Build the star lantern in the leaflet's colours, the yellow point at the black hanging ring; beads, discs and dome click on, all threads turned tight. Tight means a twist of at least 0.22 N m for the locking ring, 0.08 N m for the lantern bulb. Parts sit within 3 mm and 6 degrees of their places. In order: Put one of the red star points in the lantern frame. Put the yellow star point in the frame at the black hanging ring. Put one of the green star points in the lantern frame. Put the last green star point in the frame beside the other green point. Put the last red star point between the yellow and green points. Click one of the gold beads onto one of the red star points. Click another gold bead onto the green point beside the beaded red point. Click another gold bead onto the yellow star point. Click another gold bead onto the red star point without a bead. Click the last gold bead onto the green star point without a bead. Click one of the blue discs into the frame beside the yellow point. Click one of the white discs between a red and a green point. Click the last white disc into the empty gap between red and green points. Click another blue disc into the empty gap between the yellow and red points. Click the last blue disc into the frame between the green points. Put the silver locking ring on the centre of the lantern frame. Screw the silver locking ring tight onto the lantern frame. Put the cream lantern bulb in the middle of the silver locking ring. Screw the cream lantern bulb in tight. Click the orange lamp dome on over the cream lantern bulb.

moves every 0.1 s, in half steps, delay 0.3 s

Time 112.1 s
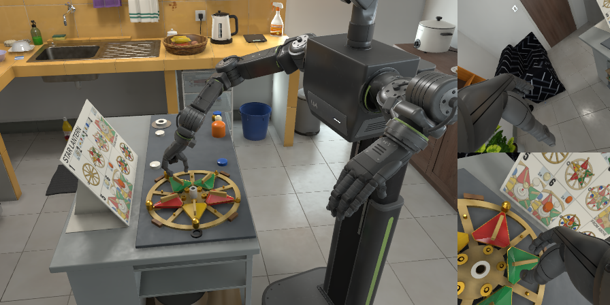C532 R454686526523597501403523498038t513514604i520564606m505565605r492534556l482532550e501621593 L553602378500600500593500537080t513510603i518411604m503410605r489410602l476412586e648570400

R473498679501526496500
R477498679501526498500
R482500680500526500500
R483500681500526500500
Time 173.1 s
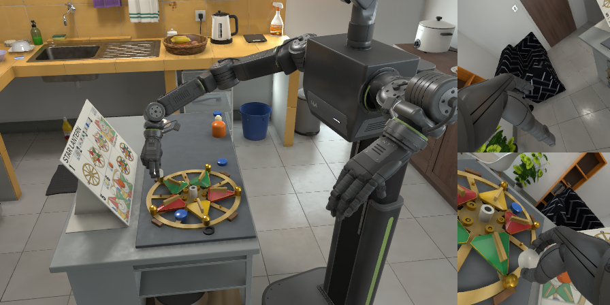C532 R437688521500600500499500400032t513516604i519561605m505561605r491535547l482535543e495621581 L553602378500600500593500537080t513510603i518411604m503410605r489410602l476412586e648570400

hold
R503506499t500514497i499493499m500493498
hold
hold
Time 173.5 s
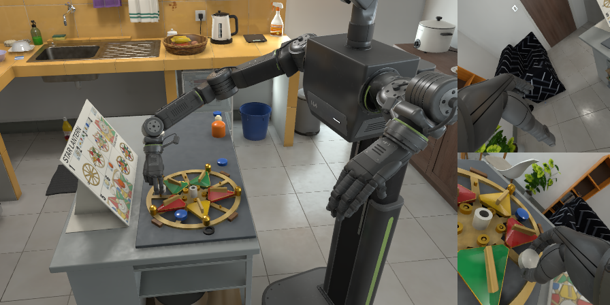C532 R440695510500600500511500401032t513516604i520561605m505561605r491536547l481535543e494626570 L553602378500600500593500537080t513510603i518411604m503410605r489410602l476412586e648570400

hold
hold
hold
hold
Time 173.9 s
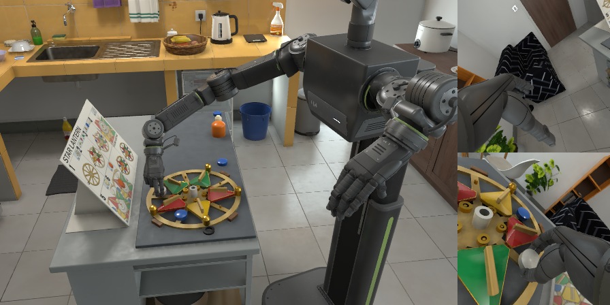C532 R440696510500600500511500401032t513516604i520561606m505561605r491536547l481535543e494626570 L553602378500600500593500537080t513510603i518411604m503410605r489410602l476412586e648570400

hold
R501500503
R501502503
R502504501
R502506501
R502506501
R502508501
R502508501
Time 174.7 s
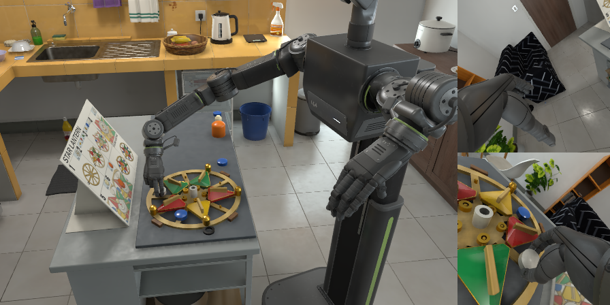C532 R440697510500600500511500401032t513516604i520561606m505561605r491536547l481535543e494627569 L553602378500600500593500537080t513510603i518411604m503410605r489410602l476412586e648570400

R503508502
hold
hold
R501500503
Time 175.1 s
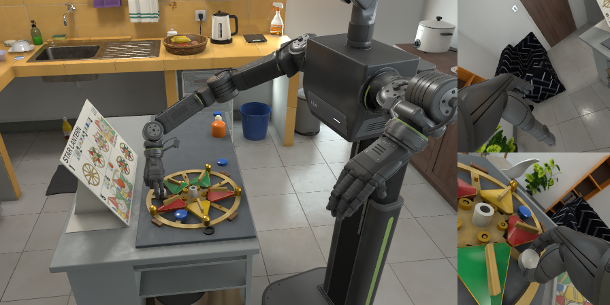C532 R440698510500600500511500401032t513516604i520561606m505561605r491536547l481535543e494627569 L553602378500600500593500537080t513510603i518411604m503410605r489410602l476412586e648570400

hold
hold
hold
R502504501t501518496i499491498m500491497
R502508501t502528491i499486496m500486495
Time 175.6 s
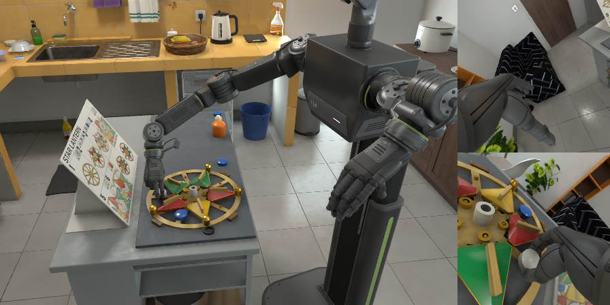C532 R440699510500600500511500401032t513516604i520561606m505561605r491536547l481535543e494628568 L553602378500600500593500537080t513510603i518411604m503410605r489410602l476412586e648570400

R502512501t503529491i498485496
R501514503t503531489i498484495m500483494
R501514503
R502516504t503533488i498483495
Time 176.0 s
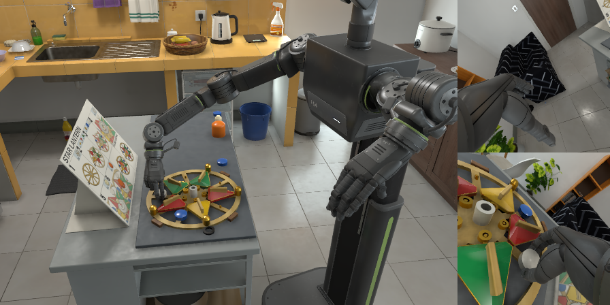C532 R440700510500600500511500401031t513517604i520560605m505561605r491536547l481535543e494628568 L553602378500600500593500537080t513510603i518411604m503410605r489410602l476412586e648570400

R502520504t504536485i498481494m499481492
R502524504t504540482i498479493m499479491
Rt505541481i498478493m499478491
R502522504i497479493
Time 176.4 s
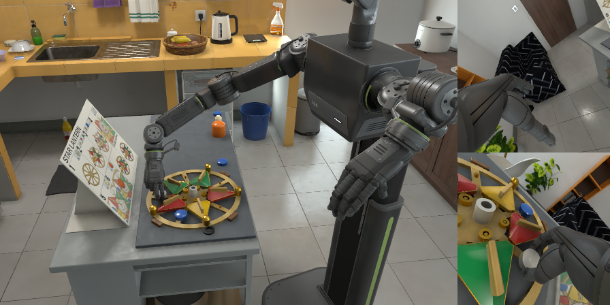C532 R440700510500600500511500401030t513517604i520560605m506560605r491536547l481535543e494629566 L554602378500600500593500537080t513510603i518411604m503410605r489410602l476412586e648570400

hold
hold
hold
R502510504t503533487i498484495m498484494
R502500504t501512498i499494499m499494499
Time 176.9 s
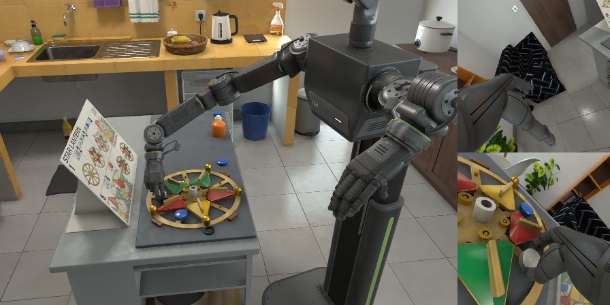C532 R440701510499600500511500401030t513517604i520559605m506560604r491536547l481535543e494629565 L554602378500600500593500537080t513510603i518411604m503410605r489410602l476412586e648570400

R502498504t500499500i500501500m501500500
R501496506m501501500
R501494506t500499500i500502500m501502500
R502488504t500499500i500502500m500502500e497488505
R502474504t500494499i500505500m500505500r500499501l500500501e494482513
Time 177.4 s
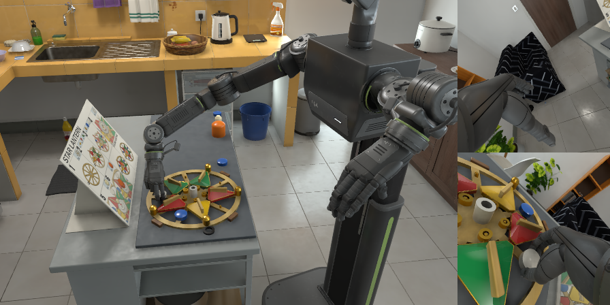C532 R440701510500600500511500401032t513516604i520560605m505560605r491536547l481535543e494629566 L553602378500600500593500537080t513510603i518411604m503410605r489410602l476412586e648570400

R499454504500502500500t500490500i499512500m500512500r500498503l500500502e493472524
R490424515500512500500t500488500i499517500m499518500r500499505l500499503e494460546
R476400529498528499500i499510500m499511500l501498505e495450562
R453392553498552499500t500496500i500503500m499503500r500500502e500442572
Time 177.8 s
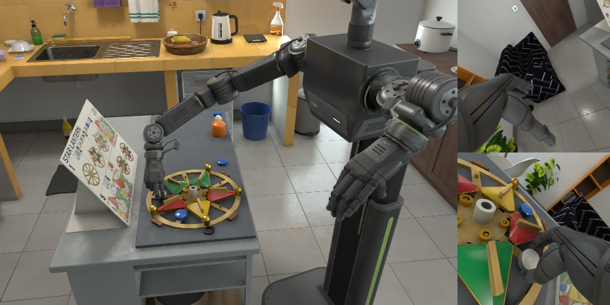C532 R440700510500600500511500401037t513514604i521563605m506564605r491536547l481535543e494628568 L553602378500600500593500537080t513510603i518411604m503410605r489410602l476412586e648570400

R433398573498574499500m500497500r500500503l500500502
R418418587498588499500l500500501
R411440595499596502500l500500501
R412462593499594502500r500500502
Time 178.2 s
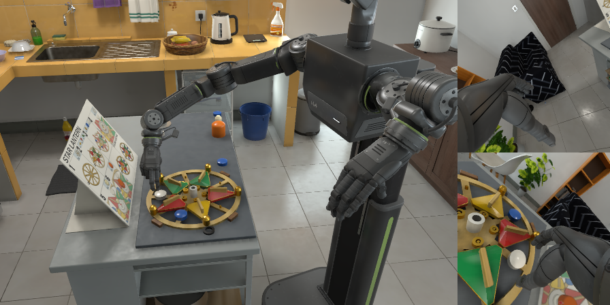C532 R437687513500600500499500400063t513502604i520577605m505579605r492534552l482533548e493621576 L553602378500600500593500537080t513510603i518411604m503410605r489410602l476412586e648570400

R419480586499588502500
R434494571499570502500
R452504555499552502500l501500501
R472508534501532503500
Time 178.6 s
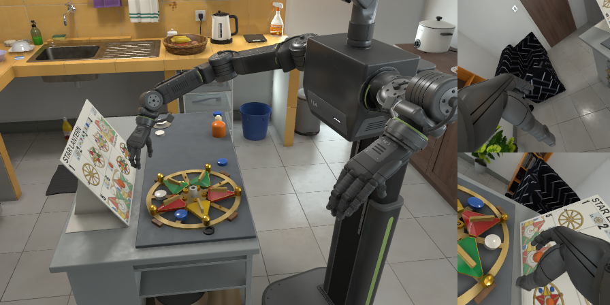C532 R424676527500600500453500412062t513502604i520577605m505576605r492534554l482533549e494614585 L553602378500600500593500537080t513510603i518411604m503410605r489410602l476412586e648570400

hold
R496502507
hold
hold
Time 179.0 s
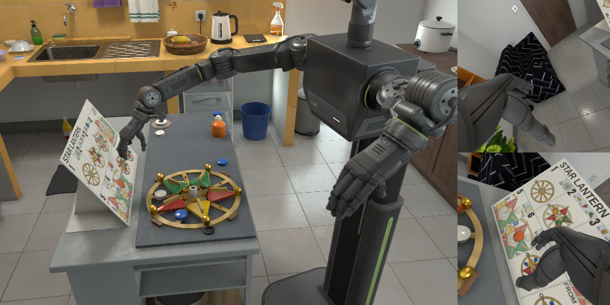C532 R415676536500600499427500431062t513502604i520577605m505576605r492534555l482533550e494613586 L553602378500600500593500537080t513510603i518411604m503410605r489410602l476412586e648570400

hold
B500496496
B498486486
B496471471
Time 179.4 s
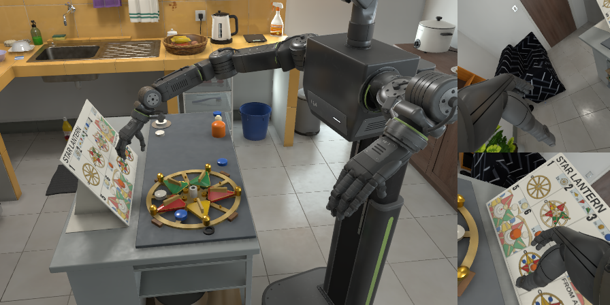C532 R414676537499600500425500433062t513502604i520577605m505576605r492534555l482533550e494613586 L553602378500600500593500537080t513510603i518411604m503410605r489410602l476412586e648570400

R499502512498500499500 B494458458
B492448448
B491444444
B491445445
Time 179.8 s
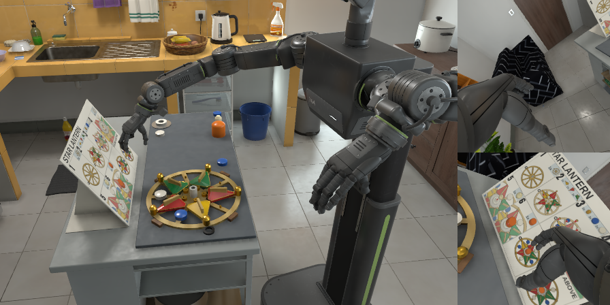C532 R414675552499600501422500437062t513502604i520577605m505576605r492534555l482533550e496613596 L545603386500600501595500532080t513510603i518411604m503410605r489410602l476412586e642570403

B493452452
B494463463
B497478477
hold
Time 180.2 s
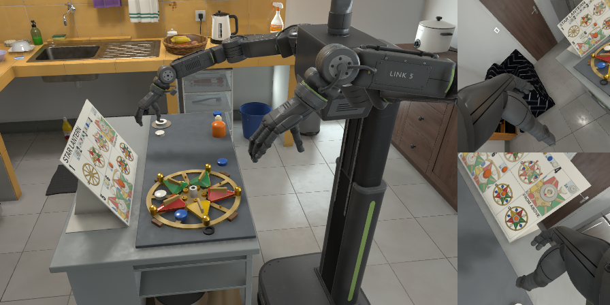C532 R418677605500600499413500450062t513502604i520577605m505576605r492534555l482533550e506613631 L521602421500600500599500517080t513510603i518411604m503410605r489410602l476412586e621570419

hold
hold
R503498499
hold
